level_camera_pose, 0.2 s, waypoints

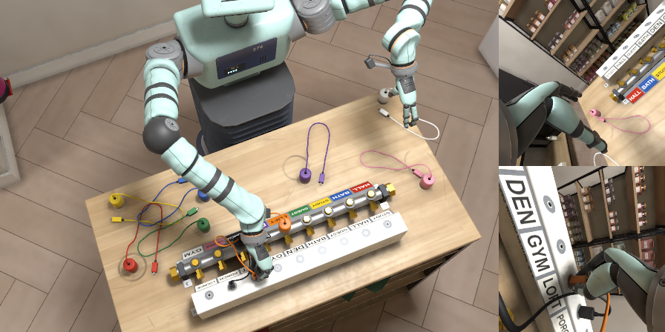R -44 1449 300, -32 88 -35, 58 -11 -80, 3, tips 8 29 103, 13 50 106, 5 38 52. L 347 1293 709, 0 100 0, -37 0 93, 81, tips 13 10 103, 18 -89 104, 3 -90 105. Base. Camera 1572, -4 92 39, 100 4 0
R489862325468588465558489420003t500500500i500500500m500500500 L587823427500600500463500593081t500500500i500500500m500500500 B500500500

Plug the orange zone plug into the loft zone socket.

R489864325468589466558490419000t506518493i504479491
